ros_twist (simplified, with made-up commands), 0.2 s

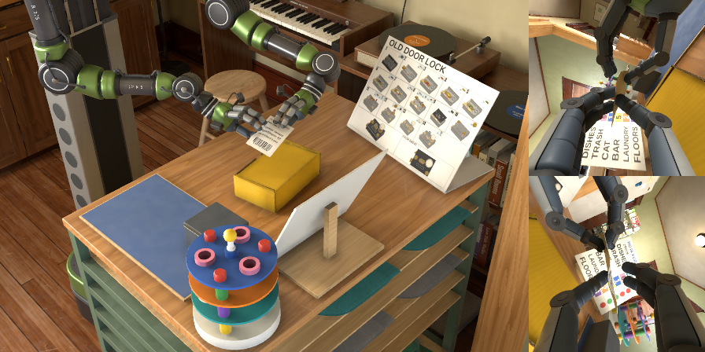R 604 21 192, 100 8 1, 1 -26 96, 16, tips 0 -18 145, 12 15 147, -12 16 147. L 629 74 188, 13 -99 0, -26 -3 -97, 0, tips 0 5 145, 12 -8 146, -12 -8 146. Base. Camera 1597 -1097 1160, -53 60 -60, 77 64 -4

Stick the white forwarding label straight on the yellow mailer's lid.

right_twist: {linear: {x: 0.002, y: 0.006, z: 0.001}, angular: {x: -0.12, y: 0.11, z: -0.36}}
right_gripper: {position: 0.016}
right_thumb: {thumb_x: 0.000, thumb_y: 0.000, thumb_z: 0.000}
right_index: {index_x: 0.000, index_y: 0.000, index_z: 0.000}
right_middle: {middle_x: 0.000, middle_y: 0.000, middle_z: 0.000}
left_twist: {linear: {x: 0.000, y: 0.000, z: 0.000}, angular: {x: 0.00, y: 0.00, z: 0.00}}
left_gripper: {position: 0.000}
left_thumb: {thumb_x: 0.000, thumb_y: 0.000, thumb_z: 0.000}
left_index: {index_x: 0.000, index_y: 0.000, index_z: 0.000}
left_middle: {middle_x: 0.000, middle_y: 0.000, middle_z: 0.000}
cmd_vel: {linear: {x: 0.000, y: 0.000}, angular: {z: 0.00}}
